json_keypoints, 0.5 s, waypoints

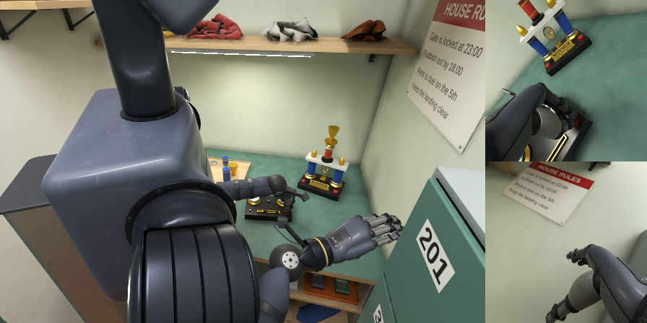R 468 -84 1139, 84 -2 -53, 53 -2 84, 96, tips 15 -12 123, 21 106 124, 4 106 125, -13 107 122, -28 104 102. L 473 316 859, 1 0 -100, -76 -65 -1, 0, tips 15 -40 124, 24 -49 125, 6 -49 124, -10 -40 65, -21 -39 59. Base. Camera 78 -361 1602, 24 80 -55, 96 -29 -1
{"right": {"points": [366.4, -81.2, 1203.0, 436.8, -83.0, 1089.8, 498.8, -84.9, 1187.8], "thumb": [15.0, -12.1, 123.0], "index": [21.1, 105.7, 124.2], "middle": [4.0, 106.4, 125.3], "ring": [-12.5, 106.7, 121.6], "little": [-28.2, 104.4, 102.2]}, "left": {"points": [471.7, 315.9, 978.8, 465.0, 309.6, 858.8, 480.2, 322.7, 858.9], "thumb": [14.9, -40.4, 124.1], "index": [23.6, -49.1, 124.9], "middle": [6.1, -49.1, 123.7], "ring": [-9.7, -40.1, 65.3], "little": [-21.1, -38.7, 59.1]}, "base": [0.0, 0.0, 0.000]}

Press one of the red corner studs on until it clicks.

{"right": {"points": [367.4, -80.8, 1202.6, 437.6, -82.7, 1089.3, 499.8, -84.5, 1187.2], "thumb": [14.9, -12.0, 123.1], "index": [21.1, 105.6, 124.3], "middle": [3.9, 106.3, 125.3], "ring": [-12.6, 106.7, 121.6], "little": [-28.2, 104.3, 102.2]}, "left": {"points": [471.1, 315.3, 962.2, 463.7, 308.7, 842.2, 478.8, 321.8, 842.2], "thumb": [15.9, -47.4, 122.6], "index": [22.7, -45.2, 123.9], "middle": [6.1, -47.0, 124.0], "ring": [-9.6, -41.1, 61.4], "little": [-21.0, -39.9, 55.6]}}
